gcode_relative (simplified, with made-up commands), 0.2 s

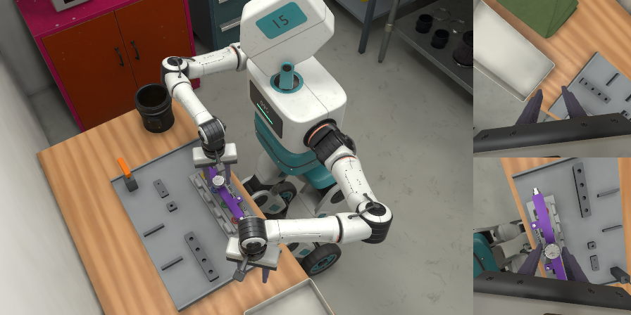R 363 73 159, 0 0 -100, 93 -37 0, 50. L 428 426 208, 0 0 -100, 74 -67 0, 50. Base. Camera 652 873 1464, -24 -53 -81, -88 47 -5

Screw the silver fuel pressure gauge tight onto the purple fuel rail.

T1 G91 G1 X0.1 Y-0.4 Z0.2 A0.0 B0.0 C0.2 S32.9
